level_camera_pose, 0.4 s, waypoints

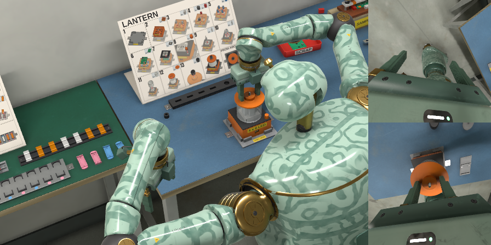R 114 1323 1440, -1 100 0, 91 1 42, 48. L -151 1254 1009, 0 100 0, 46 0 89, 110. Base. Camera 1471, -5 71 71, 100 7 0
R529831610499600500591501542048 L462814502500600500546500589110 B500500500

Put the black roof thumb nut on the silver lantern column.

R528821612499600500591501542043
